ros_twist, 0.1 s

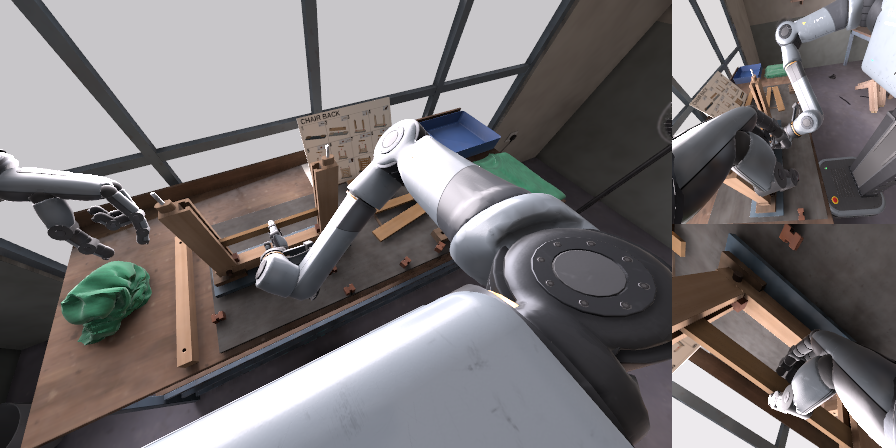R 525 -10 188, 100 -1 -1, -1 -3 -100, 22, tips 17 23 124, 25 62 125, 6 61 125, -14 43 56. L 412 201 442, -44 -5 -89, -27 96 8, 18, tips 17 -22 123, 26 -70 125, 6 -44 75, -13 -41 67. Base. Head -24 55. Camera 116 -29 742, 52 -23 -82, -41 -91 0

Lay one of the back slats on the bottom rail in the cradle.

right_twist: {linear: {x: -0.001, y: 0.000, z: -0.138}, angular: {x: -0.01, y: -0.03, z: 0.06}}
right_gripper: {position: 0.008}
right_thumb: {thumb_x: 0.000, thumb_y: 0.000, thumb_z: 0.000}
right_index: {index_x: 0.000, index_y: 0.000, index_z: 0.000}
right_middle: {middle_x: 0.000, middle_y: 0.000, middle_z: 0.000}
right_ring: {ring_x: 0.000, ring_y: 0.000, ring_z: 0.000}
left_twist: {linear: {x: 0.000, y: 0.000, z: 0.000}, angular: {x: 0.00, y: 0.00, z: 0.00}}
left_gripper: {position: 0.018}
left_thumb: {thumb_x: 0.000, thumb_y: 0.000, thumb_z: 0.000}
left_index: {index_x: 0.000, index_y: 0.000, index_z: 0.000}
left_middle: {middle_x: 0.000, middle_y: 0.000, middle_z: 0.000}
left_ring: {ring_x: 0.000, ring_y: 0.000, ring_z: 0.000}
cmd_vel: {linear: {x: 0.000, y: 0.000}, angular: {z: 0.00}}
head: {pan: 0.00, tilt: 0.00}
